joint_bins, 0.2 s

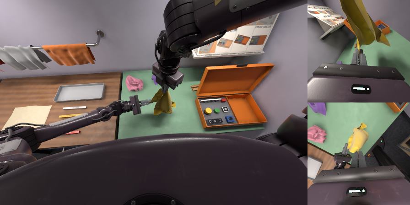R joints 145 21 -129 124 -50 34 -121, 380 -81 331, 0 0 -100, -78 -63 0, 2. L joints 38 49 -86 97 3 31 7, 426 -18 150, 19 -98 -8, -81 -11 -58, 2. Torso joints 797. Base. Head -6 62. Camera 119 -6 709, 47 -5 -88, -10 -99 0

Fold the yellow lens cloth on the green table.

128 128 127 132 130 125 121 0 150 127 125 128 99 124 136 0 128 128 128 128 128 128
